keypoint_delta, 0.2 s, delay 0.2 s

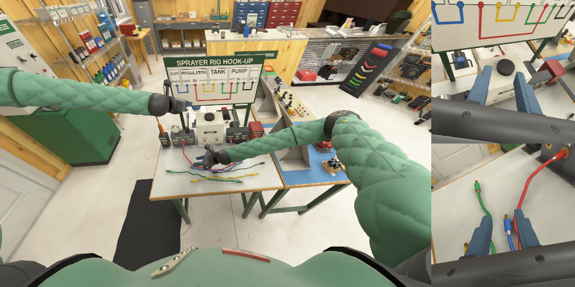R -115 739 507, -81 54 23, 28 0 96, 34. L -148 412 643, 36 47 81, 91 0 -41, 34. Base. Head -1 48. Camera 833, 0 75 66, 100 0 0

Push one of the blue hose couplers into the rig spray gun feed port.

R490533499501500498500500498 L501499499
